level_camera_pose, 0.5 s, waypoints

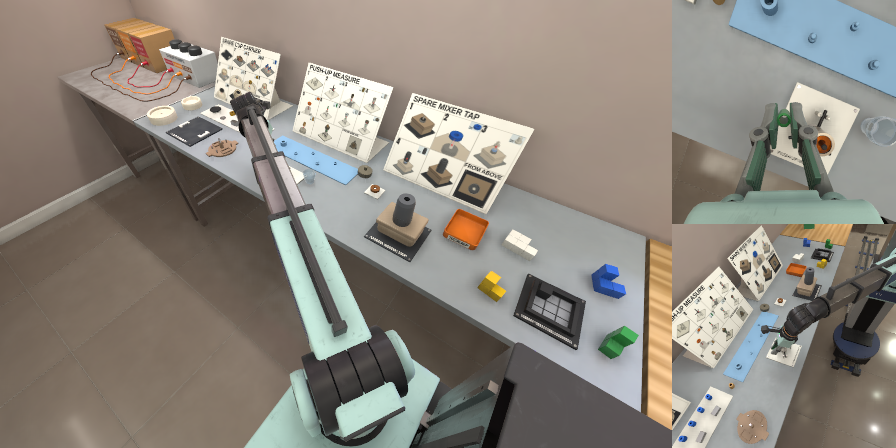R -251 621 932, 9 89 44, 98 0 -20, 13. Camera 742, 0 75 66, 100 0 0
R437655483509589544598500480013

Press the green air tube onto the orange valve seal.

R447651470511589544597500477000
